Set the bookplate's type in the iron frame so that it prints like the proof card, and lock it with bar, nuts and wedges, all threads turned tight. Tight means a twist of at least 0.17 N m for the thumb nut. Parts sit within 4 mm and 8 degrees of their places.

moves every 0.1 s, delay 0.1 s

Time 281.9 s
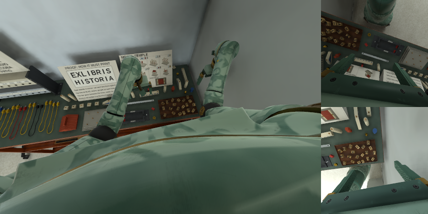C565 R573641356500600501597500524110e552607289 L471641330500600499403500475110e448604264 E486566

hold
L497505496498499500500
L486525482492497502500
L467557455482494505500
R499499499 L446587418471491509500
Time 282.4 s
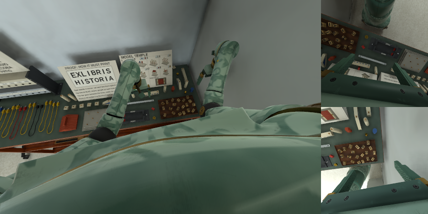C565 R573641356500600501597500524110e552607289 L467648325498600492404496473110e447605263 E486566

L429603376460489512500
L419597339454488513500
L418574314451488514500
L424543307453489514500
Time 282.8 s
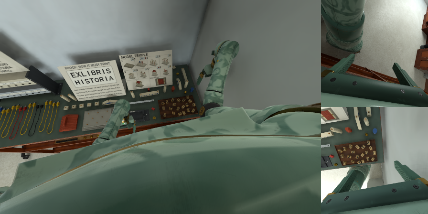C565 R573641356500600501597500524110e552607288 L438687270489577437412463470110e438613243 E486566

L437513324458492513500
L452493360466494510500
L469486407477496507500
L485490456489498504500
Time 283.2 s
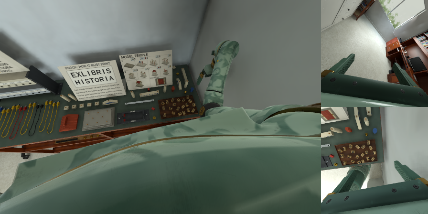C565 R573640356500600501597500524110e552607289 L414692203489530405423437489110e428615219 E486566

L496496488
hold
hold
hold
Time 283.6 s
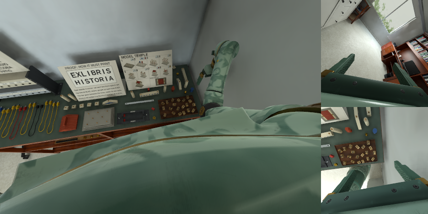C565 R573641356500600501597500524110e552607289 L411690196489524403425435492110e426614214 E486566

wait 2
L501500501
hold
L500500501
hold
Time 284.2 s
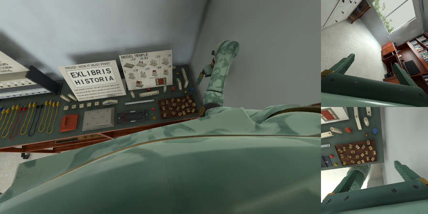C565 R573641356500600501597500524110e552607289 L412690197489524404425435492110e426614214 E486566

hold
B500501500
B501506500
B501514500
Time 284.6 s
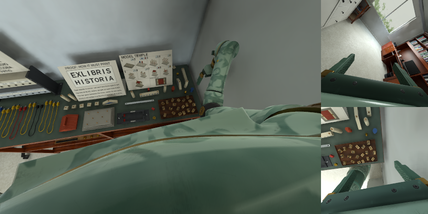C565 R572641356500600501597500524110e552607289 L412690197489524404425435492110e426614214 E486566

B502525500
B503534500
B504541500
B504547501
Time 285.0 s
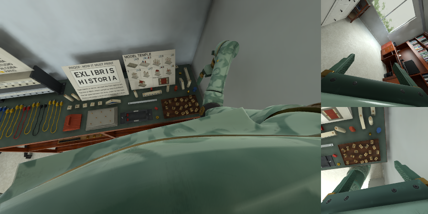C565 R572641356499600501597500524110e551607289 L411690197489524404425435492110e425614214 E486566

B504550501
B504552500
B505551500
B505548500
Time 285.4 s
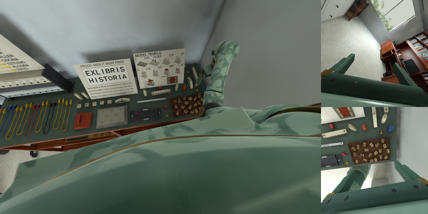C565 R572641356500600501597500524110e552607289 L412690197489524404425435492110e426614214 E486566

B504544501
B503537500
B502527500
B501518500
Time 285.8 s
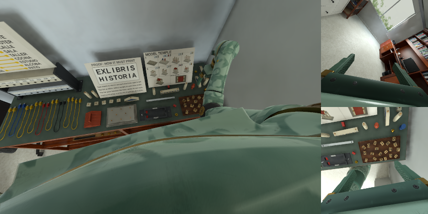C565 R573640356500600501597500524110e553607289 L412690197489524404424435492110e427614214 E486566

hold
hold
hold
hold
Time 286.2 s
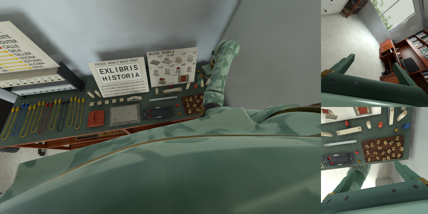C565 R573640356500600501597500524110e552607289 L412690197489524404424435492110e426614215 E486566

hold
hold
hold
R502500500500499499500
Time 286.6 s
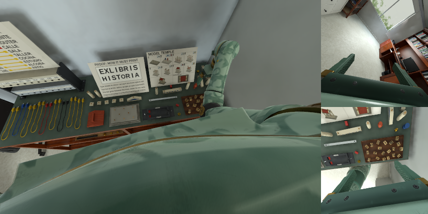C565 R573640356500600501597500524110e552607289 L412690197489524404424435492110e426614215 E486566

R503499501501496498500
R504497501501493497500
R505496502501490495500
R507495503502487493500
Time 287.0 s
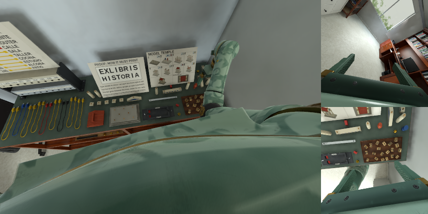C565 R573640356502600502596497530110e552607288 L412690197489524404425435492110e426614214 E486566

R508494504502483491500
R510493505502480490500e501501497
R510491507502477488500e500501497
R510489508501474486500e501502496
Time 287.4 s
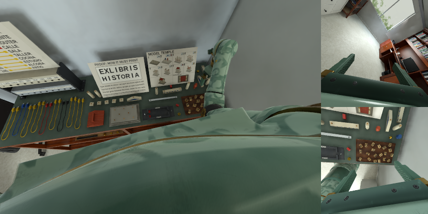C565 R577638358514599506585485550110e553608287 L412690197489524404425435492110e426614215 E486566

R510486509501472484500e504503496
R510483511500469482500e504503495
R508481512499466480500e504503494
R506478513498464477500e505503493
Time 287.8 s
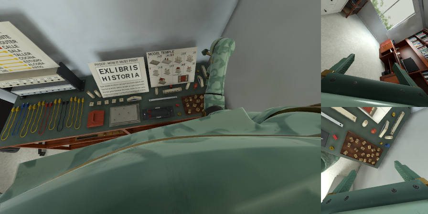C565 R581632362531594516553469579110e555609286 L412690197489524404425435492110e426614214 E486566

R503476515497463475500e505503493
R500472516495461472500e506503493
R495469517494459469500e506504492
R489465518494458465500e507504491
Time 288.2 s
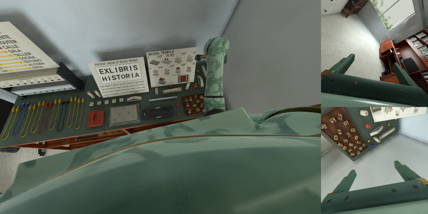C565 R582622368549580534493465593110e557610283 L412690197489524404425435492110e426614215 E486566

R481460519494456461500e509504491
R468453520494454456500e512503491
R451445519499453453500e518502492
R433442514508455460500e527499495
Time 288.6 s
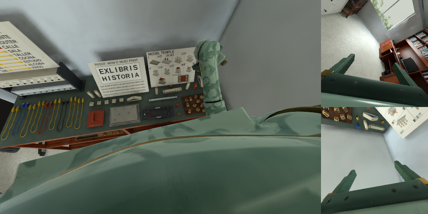C565 R574606376557554563427498568110e560611280 L412690197489524404425435492110e426614214 E486566

R425449505517463482500e537494503
R435468497518475509500e540489510
R452486493514485527500e538486513
R468497491507491535500e534485513
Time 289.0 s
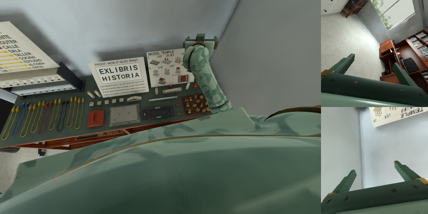C565 R547586378529524593405515526110e573609281 L412690197489524404425435492110e426614215 E486566

R477503490502495538500e532484513
R482508488499498538500e530482513
R486511487496501538500e529480512
R490515485493503537500e529479511
